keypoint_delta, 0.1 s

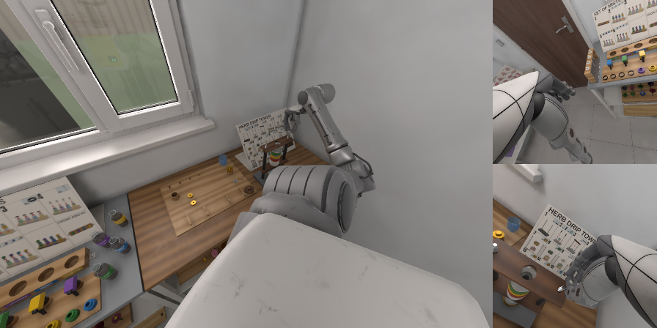R 224 458 734, 0 100 0, -55 0 83, 15, tips 16 33 134, 26 65 136, 7 64 135, -11 47 60. L -572 402 -387, 0 100 0, 91 0 -41, 104, tips 9 10 133, 25 -112 135, 6 -113 135, -11 -113 131. Base. Head -66 44. Camera 774, 0 70 72, 100 0 0

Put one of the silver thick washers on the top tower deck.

R500505498493500515509500490t500513497i498491497m500497499r500500500 L500500500500500500500500500 B500500500
